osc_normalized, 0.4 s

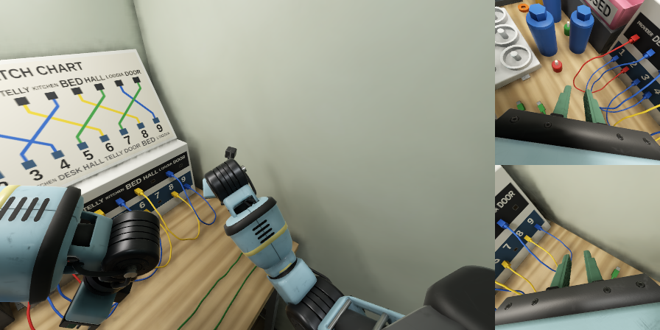R 612 -149 183, 66 -14 -74, -22 -97 -1, 25. L 404 186 186, 14 65 -74, 97 -22 -2, 25. Base. Head -22 34. Camera 142 -33 603, 77 -31 -56, -37 -93 0

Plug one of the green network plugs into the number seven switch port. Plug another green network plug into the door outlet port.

[-0.044, -0.060, -0.056, 0.000, 0.000, -0.125, 0.55, -0.077, -0.017, -0.056, 0.000, 0.000, 0.125, 0.55, 0.000, 0.000, 0.000, 0.000, 0.000]
